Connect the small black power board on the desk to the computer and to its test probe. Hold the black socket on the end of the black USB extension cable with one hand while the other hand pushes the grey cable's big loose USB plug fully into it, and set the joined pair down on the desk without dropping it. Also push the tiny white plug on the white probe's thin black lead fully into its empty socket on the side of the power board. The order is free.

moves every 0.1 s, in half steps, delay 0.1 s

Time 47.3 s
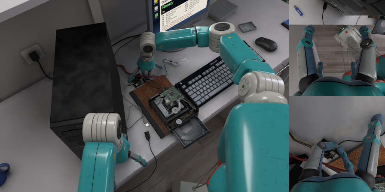C557 R483729425488599497551504414006t500490623i591500613m500509623r413500616e562666420 L469664302500600500516500599126t500573623i573500623m500427623r427500623e474623231

hold
R502496499
hold
hold
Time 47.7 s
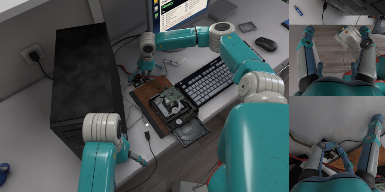C557 R484729425488599497551504414006t500490623i591500613m500509623r413500616e562666420 L469664301500600500516500599126t500573623i573500623m500427623r427500623e474623231

R500496497
hold
R499496498
R499498498
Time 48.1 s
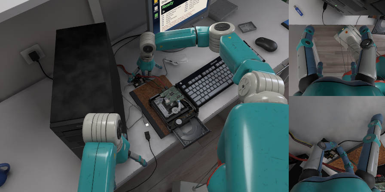C557 R483729425488599497551504414006t500490623i591500613m500509623r413500616e561665420 L469664301500600500516500599126t500573623i573500623m500427623r427500623e474623231

R499498498
hold
hold
R502498499500502500500
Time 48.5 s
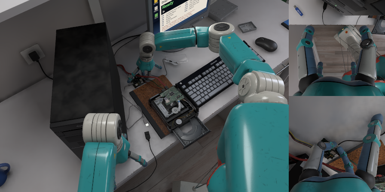C557 R483729425488599497551504414006t500490623i591500613m500509623r413500616e561666420 L469664301500600500516500599126t500573623i573500623m500427623r427500623e474623231

R502498499500504500500
R502498499500504500500
R500500497500504500500
R500500497500506500500
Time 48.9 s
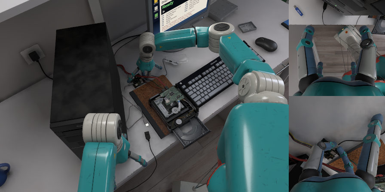C557 R483729425488599497549504413006t500490623i591500613m500509623r413500616e561666420 L469664301500600500516500599126t500573623i573500623m500427623r427500623e474623231

hold
R502498499500504500500
R503500500500506500500
R504500502501506502500
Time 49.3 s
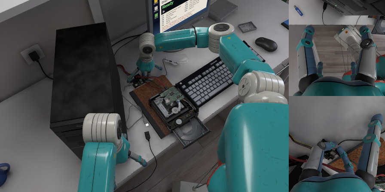C557 R483730425488599498546504411006t500490623i591500613m500509622r413500616e561666420 L469664301500600500516500599126t500573623i573500623m500427623r427500623e474623231

R504498502501504502500
R504496502500504500500
R504494502
hold
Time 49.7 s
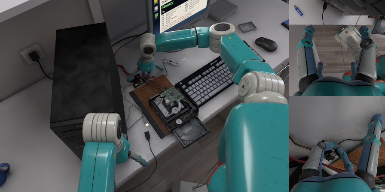C557 R484730425487599498543504410006t500490623i591500613m500509622r413500616e562666420 L469664301500600500516500599126t500573623i573500623m500427623r427500623e474623231

R503496500
hold
hold
R502496499
hold
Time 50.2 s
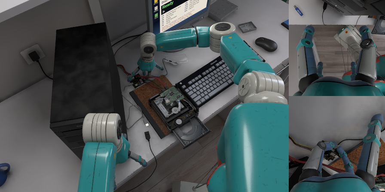C557 R484729425487599498542504410006t500490623i591500613m500509622r413500616e562666420 L469664301500600500516500599126t500573623i573500623m500427623r427500623e474623231

R500496497
hold
hold
R499498498
R497498497
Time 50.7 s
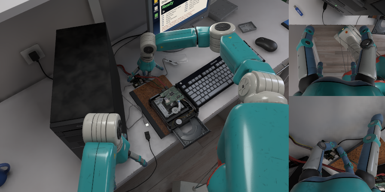C557 R484729425487599498542504410006t500490623i591500613m500509622r413500616e562666420 L469664301500600500516500599126t500573623i573500623m500427623r427500623e474623231

hold
R502496499
hold
hold
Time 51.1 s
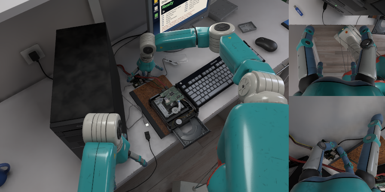C557 R483729425487599498543504410006t500490623i591500613m500509622r413500616e562666420 L469664301500600500516500599126t500573623i573500623m500427623r427500623e474623231

hold
R500496500
R501494502
hold
Rr501500500
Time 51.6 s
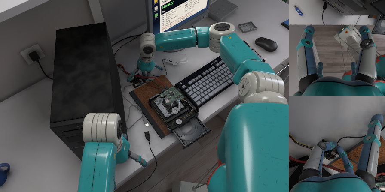C557 R483729425487599498542504410002t500492622i591500613m500507622r413500616e562666420 L469664301500600500516500599126t500573623i573500623m500427623r427500623e474623231

hold
Rt500499501i505500496m500501501r491500493
Rt500501500i503500498m500499500r493500496
Ri501500499r497500499
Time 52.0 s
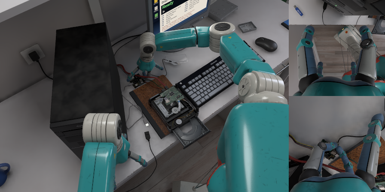C557 R483729425487599498542504410001t500492622i593500612m500506621r410500613e562665420 L469664301500600500516500599126t500573623i573500623m500427623r427500623e474623231

Ri499500501r503500502
Rt500498500i499500500m500502500r502500501
Rt500494501i502500498m500507501r497500497
Rt500491501i503500497m500511502r496500496
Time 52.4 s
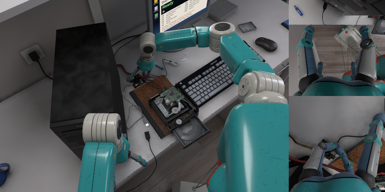C557 R483729425487599498542504410003t500491622i592500612m500507621r412500615e562665420 L469664301500600500516500599126t500573623i573500623m500427623r427500623e474623231

Rt500492501i502500498m500510502
R502496499m500509502
Ri502500498m500507501
Ri502500498m500506501
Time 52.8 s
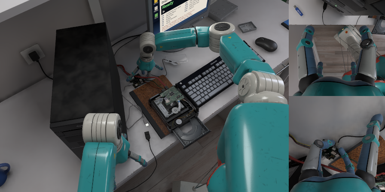C557 R483729425487599498542504409018t500484623i591500613m500515623r411500614e562665420 L469664302500600500516500599126t500573623i573500623m500427623r427500623e474623231

Ri503500497m500505501
hold
hold
R502498499502498499500t500501500i506500495m500502501r493500494
R502498499502494499500t500503499m500497499
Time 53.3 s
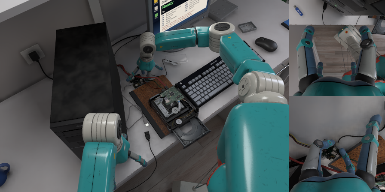C557 R483729425488599498542504409021t500483623i590500614m500518623r411500614e562665420 L469664302500600500516500599126t500573623i573500623m500427623r427500623e474623231

R502498499502486496500t500506497i504500497m500491496r496500496
R503498500502482493500t500499500i503500497m500499500r497500497
R500498500504478492500t500498501i502500498r497500497
R500498500505474490500m500504503r498500498
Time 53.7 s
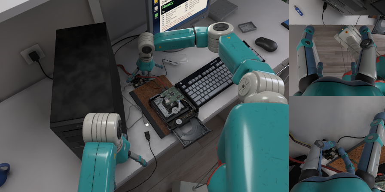C557 R483729425491600499550503414012t500487621i594500610m500512621r408500612e560665420 L469664301500600500516500599126t500573623i573500623m500427623r427500623e474623231

R501498502505474490500m500503502r498500498
R503498500505474490500m500503501
R502498499506474492500
R503500500505476493500
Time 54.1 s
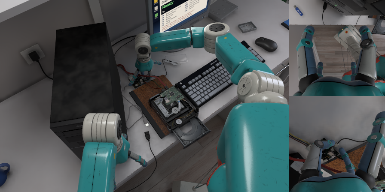C557 R484729425498600501566502425019t500484623i596500609m500516624r410500613e556665420 L469664301500600500516500599126t500573623i573500623m500427623r427500623e474623231

R500502500502480493500
R502504499503486495500
R502504499503492497500m500500501
R501502502m500499500
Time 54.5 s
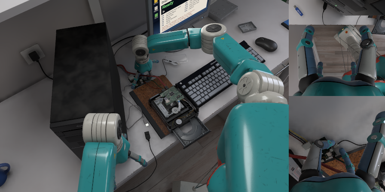C557 R484731425503600504577500437020t500484623i596500608m500517624r410500614e554665419 L469664302500600500516500599126t500573623i573500623m500427623r427500623e474623231

R501502502
R503502500500500500500
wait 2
Rt500504500m500495500r494500495
Rt500505500
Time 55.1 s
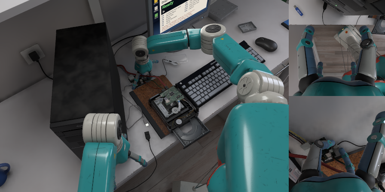C557 R484731425503600504578500437019t500484623i596500608m500516623r410500614e553666419 L469664301500600500516500599126t500573623i573500623m500427623r427500623e474623231

Rt500505500m500494500
Rt500502500m500498500r497500497
Rt500502499i498500502m500496498r500500499
Rt500502499i496500503m500496498r501500501
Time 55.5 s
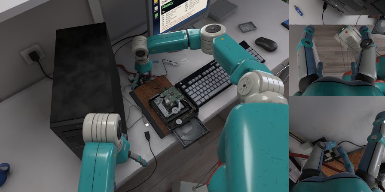C557 R484731425504600504578500437009t500489623i596500608m500511623r405500609e553666419 L470664301500600500516500599126t500573623i573500623m500427623r427500623e474623231

Ri496500504r501500501
hold
Ri497500502
Ri499500501
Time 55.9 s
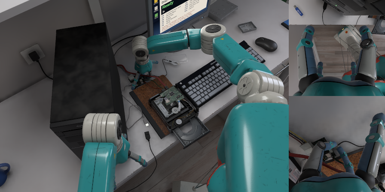C557 R484731425503600504578500437007t500490623i593500612m500510622r407500611e553666419 L469664301500600500516500599126t500573623i573500623m500427623r427500623e474623231

hold
Ri499500501
Ri500500499
R502498499500502500500
R502494499498506501500i501500499
R500492500498508504500i499500501
R500490500498510504500
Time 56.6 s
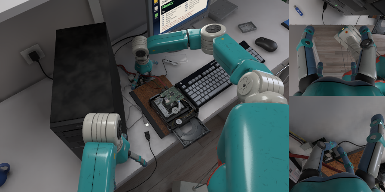C557 R484731425503600504577500436007t500489623i591500612m500510622r407500611e554666419 L469664301500600500516500599126t500573623i573500623m500427623r427500623e474623231

R503490500497512505500
R503492500496516508500
R502496499496518508500
R502496499496520508500
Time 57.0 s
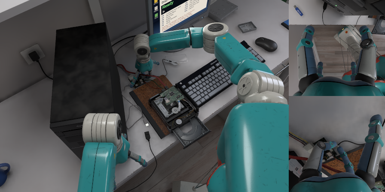C557 R484730425499600502570502429007t500489623i590500614m500510622r407500611e556665420 L469664301500600500516500599126t500573623i573500623m500427623r427500623e474623231

R504496499495522510500
R504494499495522510500
R503496500495522510500
R502496499495520507500
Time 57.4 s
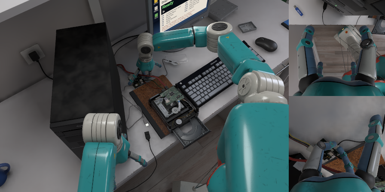C557 R484729425493600499558503418007t500489623i590500614m500510622r407500611e560665420 L469664302500600500516500599126t500573623i573500623m500427623r427500623e474623231

R502498499495516507500
R502498499497512505500e513506500
R503498497498510504500
R500498497500506503500
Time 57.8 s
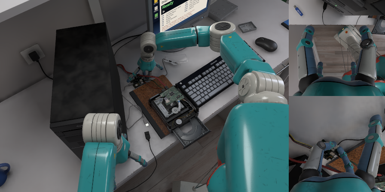C557 R484729425487599497546503411007t500489623i590500614m500510622r407500611e563666420 L470664301500600500516500599126t500573623i573500623m500427623r427500623e474623231

R500498497500504503500
R502498499
R502498499500502500500
hold
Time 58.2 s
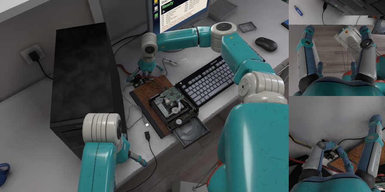C557 R484729424485599497544503410007t500489623i590500614m500509622r407500611e563666421 L469664301500600500516500599126t500573623i573500623m500427623r427500623e474623231

hold
hold
R500498500
hold
R500498500
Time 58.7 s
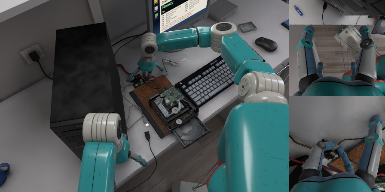C557 R484729424486599497543503410007t500489623i590500614m500509622r407500611e563666420 L469664301500600500516500599126t500573623i573500623m500427623r427500623e474623231

hold
hold
Rr501500500
Rt500499501i507500495m500502502r497500497
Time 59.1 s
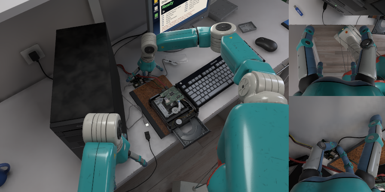C557 R484730424486599497543503410004t500491622i590500614m500508622r407500611e563666420 L469664301500600500516500599126t500573623i573500623m500427623r427500623e474623231

R500492500t500501500i505500496m500499500r497500498
R500486500500498500500i502500498m500499500r499500500
R502472499500492497500t500502499i498500502m500498499r503500503
R502456499504484492500i497500502r502500502
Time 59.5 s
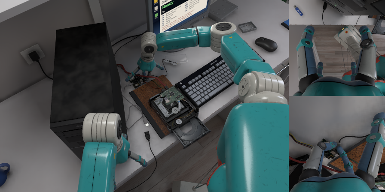C557 R484729424486599497544503410004t500491623i594500611m500508622r405500609e563665421 L469664301500600500516500599126t500573623i573500623m500427623r427500623e474623231

R500442497505476488500i503500498r498500498
R500436497506468485500i501500499r498500498
R500444497504468486500i500500499r500500499
R502460499504478489500i497500502
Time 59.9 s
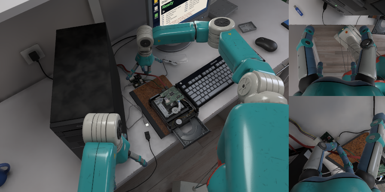C557 R484718424494600498559502419002t500492622i594500611m500507622r406500611e559660421 L469664301500600500516500599126t500573623i573500623m500427623r427500623e474623231

R502476499502488493500r500500499
hold
R503496500i499500501r498500498
R503498500500500500500i499500501
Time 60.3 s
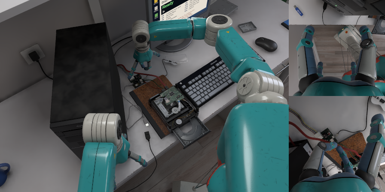C557 R484712424500600500568500427001t500492622i591500612m500507622r410500614e557657421 L469664301500600500516500599126t500573623i573500623m500427623r427500623e474623231

hold
Rt500497501m500503501r498500498
Rt500482506i501500499m500518506
Rt500458507i504500497m500540507
Rt500450503i505500496m500554503r491500492
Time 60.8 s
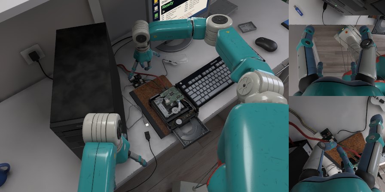C557 R484712424500600500568500427020t500482626i591500613m500515625r412500616e557657421 L469664301500600500516500599126t500573623i573500623m500427623r427500623e474623231

Rt500460498i505500496m500549497
Rt500474495m500533494
Rt500484495m500517495
Rt500490496r494500495
